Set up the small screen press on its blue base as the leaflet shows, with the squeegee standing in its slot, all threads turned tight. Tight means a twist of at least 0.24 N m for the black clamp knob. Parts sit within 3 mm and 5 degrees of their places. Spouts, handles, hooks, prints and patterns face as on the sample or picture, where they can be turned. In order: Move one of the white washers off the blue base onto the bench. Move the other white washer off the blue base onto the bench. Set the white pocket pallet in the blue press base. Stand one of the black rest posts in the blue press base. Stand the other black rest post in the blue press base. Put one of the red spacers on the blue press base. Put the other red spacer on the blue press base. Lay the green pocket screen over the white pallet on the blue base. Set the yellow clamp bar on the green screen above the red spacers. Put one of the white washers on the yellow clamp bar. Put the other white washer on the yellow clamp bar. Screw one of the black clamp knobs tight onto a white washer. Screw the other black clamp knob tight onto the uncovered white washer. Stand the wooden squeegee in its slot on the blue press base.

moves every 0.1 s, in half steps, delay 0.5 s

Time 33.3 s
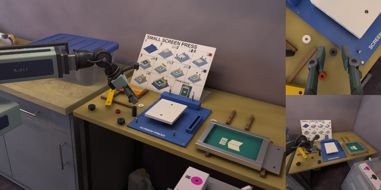C527 R492639516556582510517500402033e437592501

R500536500
R500530500
R500524500
R500516500
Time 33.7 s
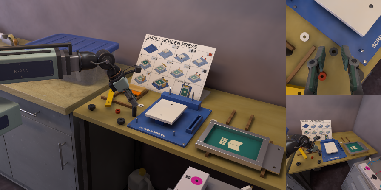C527 R492643516551585509517500402033e440594502

hold
hold
R500500500498500501467
hold
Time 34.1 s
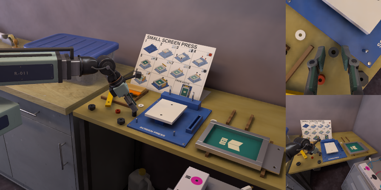C527 R492650516551586509517500402033e440600502

hold
hold
hold
hold
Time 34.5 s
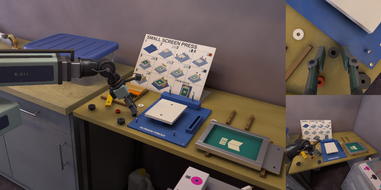C527 R492651516551586509517500402033e440601502

R500488500
R500476496500502500500
R503456477500506500500
R507446456500514500500
R513450427499520498500
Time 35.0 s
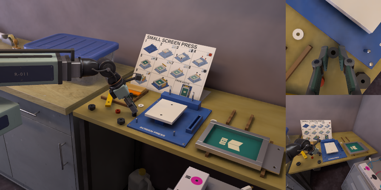C527 R492651516551586509517500402020e440601502

R517462412499526498500
R515476418499524498500
R511484434499520498500
R507492460
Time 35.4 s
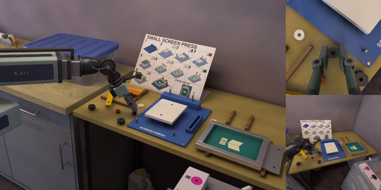C527 R493648515551586508517500401020e440598502

hold
R501498493
hold
hold
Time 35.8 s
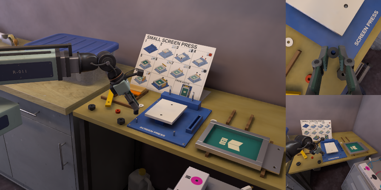C527 R495641502552585502504500400020e441592494

hold
R500506500
R500512500
R500522500
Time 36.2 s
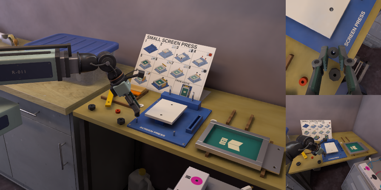C527 R495640498552585499500499400020e442592492

R500528500
R500534500
R500534500
R500530500
R500524500
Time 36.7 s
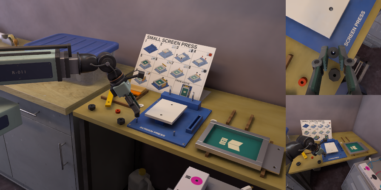C527 R495641498552585499500499400020e442593492

R500516500
hold
hold
hold
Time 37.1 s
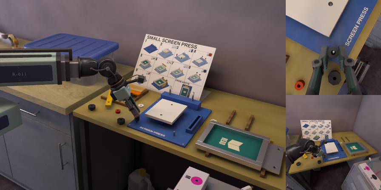C527 R496647498552585499500499400020e442597492

R500500500500500500510
hold
hold
hold
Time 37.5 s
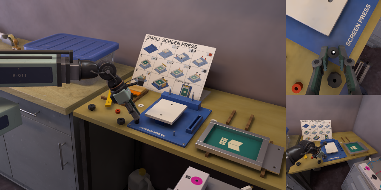C527 R496649498552585499500499400020e442599492

hold
hold
R500490500
R500474500500500500504
R500446500501500497500
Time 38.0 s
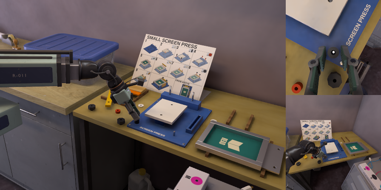C527 R496649498552585499500499400030e442599492

R500422504502498495500
R494420537501492493500
R488432575501486493500
R484456611502478495500
R479474630501474497500
R478488638502472499500
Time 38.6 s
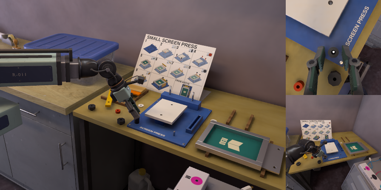C527 R496644498553585499500500400034e441594492

R475496641501472502500
R475502641501472502500
R476506638501472502500
R478514629500474504500
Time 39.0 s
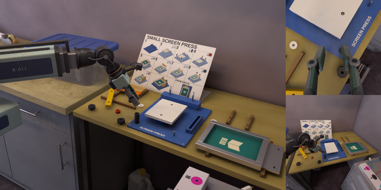C527 R494634510556583504508500400034e438588501

R480524611498478505500
R486530575499484507500
R491532541498492505500
R497524514500496504500
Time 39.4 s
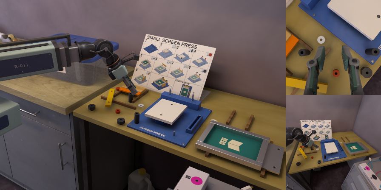C527 R490633531554583512522500402034e437587515

hold
R500506500
hold
hold
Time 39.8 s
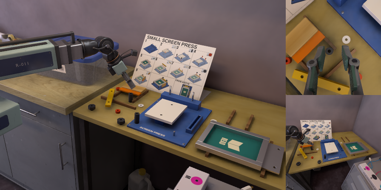C527 R487637548550585517533500406034e438590525

R500512500
R499524498
R499538498
R501546497
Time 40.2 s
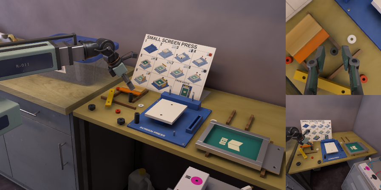C527 R487639549549586518534500406034e438591525

R499548498
R500546500
R500538500
R500530500
R500518500
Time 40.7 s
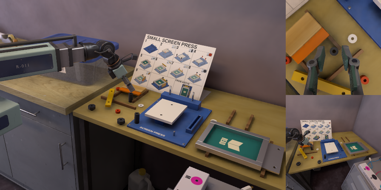C527 R487643549549586518534500406034e438595525

hold
R500504500
R500502500500500500466
hold
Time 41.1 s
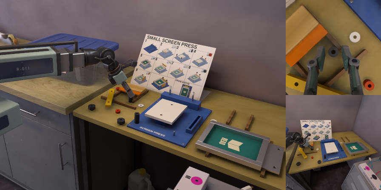C527 R487650549549586518534500406034e438600525

hold
hold
hold
hold
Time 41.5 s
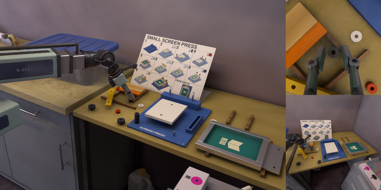C527 R487651549549586518534500406034e438601525

hold
hold
R500488500
R500472500
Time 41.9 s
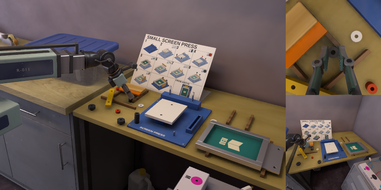C527 R487651549549586518534500406019e438601525

R500444500501500497500
R503420497502502495500
R519410473504510494500
R539418442505520491500
R558442412504532494500
R570466392503538497500
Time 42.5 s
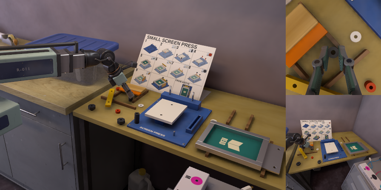C527 R487648549549585518534500406019e438598525

R576484383502542499500
R578492378500544500500
R578498376500546500500
R578500378500546500500
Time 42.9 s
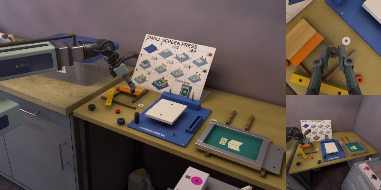C527 R492635542553583516526501404019e440589520

R578500376498546501500
R578500376498544501500
R578500376498544501500
R578500378500544500500
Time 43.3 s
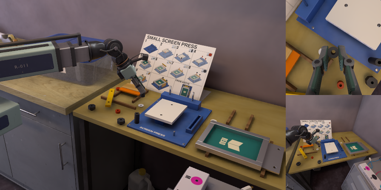C527 R504633523555583504503502400019e449587511

R578502378500542500500
R577506378498542501500
R569518391496538502500
R559532408497532503500
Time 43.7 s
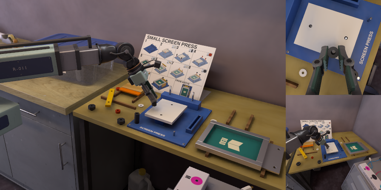C527 R516633504554584490479502402019e461587502

R537540439498522505500
R519538468498512505500
R505528487
hold
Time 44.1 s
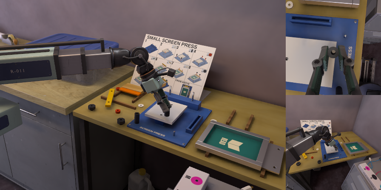C527 R527634487551584480460502408019e471587495

hold
hold
hold
R501506502
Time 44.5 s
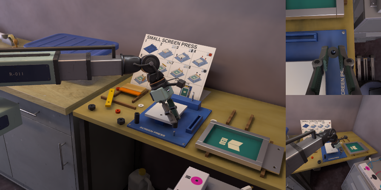C527 R533640477546585473449500414019e482592489

R503512501
R503522501
R503528501
R500534500
R500534500
R500532500
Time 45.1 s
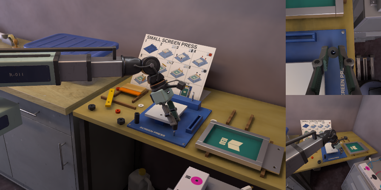C527 R533641477545585473449499414019e482593489

R500524500
R500514500
hold
hold
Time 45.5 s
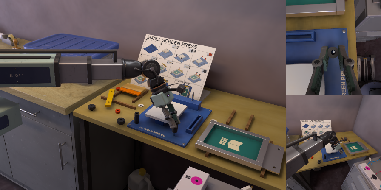C527 R533645477545585473449499414019e482597489

hold
R500500500501500502510
hold
hold
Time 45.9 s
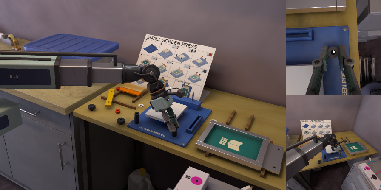C527 R533649477545585473449499414019e482600489

hold
hold
hold
R500488500
R496474502499500498507
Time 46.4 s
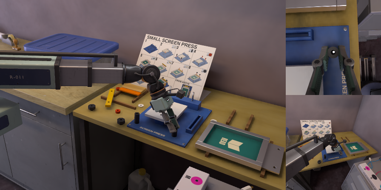C527 R533649477545585473449499414022e483599489

R483452511501500497500
R465440526501498497500
R438444548503496497500
R413460567501494497500
R395480581501494497500
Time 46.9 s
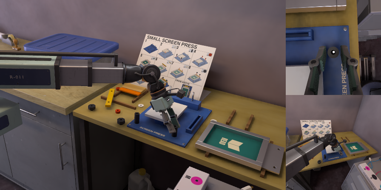C527 R533648477545585473449499414029e483598489

R387490587501494497500
R383496589502492499500
R383498589502492499500
R383500589503490501500
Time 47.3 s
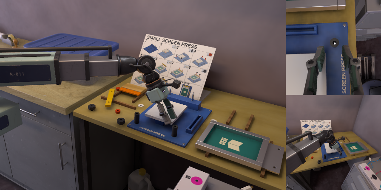C527 R525639483547585474451501413036e474591493

R383502589503488501500
R383506589501488502500
R385510588501486502500
R393518580499488503500
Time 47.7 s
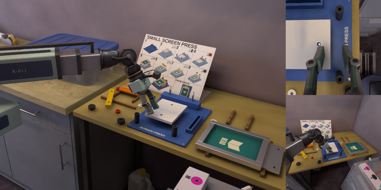C527 R510638495548584476453502412036e460591500

R406526570500488504500
R429530554498490505500
R453528537498492505500
R474520520
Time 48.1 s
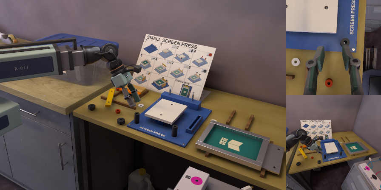C527 R489638511550584480460502409036e438591512

hold
R494504502501500502500
hold
hold
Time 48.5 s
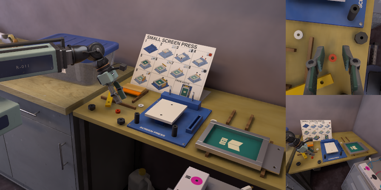C527 R476643521549585482465500406036e427594518

hold
R500508500
R502518499
R502536499
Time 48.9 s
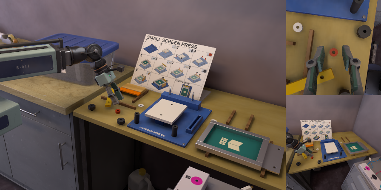C527 R474644522548586482466500406036e426595518

R502548499
R500552500
R500548500
R500540500
R500530500
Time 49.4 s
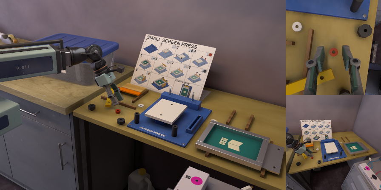C527 R475646522548586482466500406036e426597518

R500520500
hold
hold
R500500500500500500464
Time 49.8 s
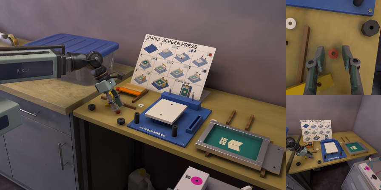C527 R475654522548586482466500406036e426603518

hold
hold
hold
hold
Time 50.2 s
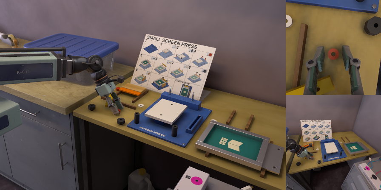C527 R475656522548586482466500406036e426605518

hold
hold
hold
R500488500
